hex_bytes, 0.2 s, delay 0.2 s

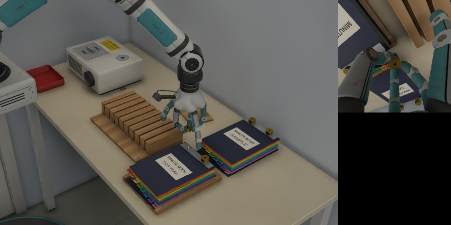R 67 905 1226, 0 100 0, 79 0 61, 19, tips 0 -17 146, 89 -29 145, 11 15 146, -10 14 146, -89 -29 145. Base. Camera 1756, 0 57 82, 100 -1 0

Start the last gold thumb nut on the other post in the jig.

7817AD8657FA7F5817F978008207E78008008007F47F07FA8037F17FD800800800800800800
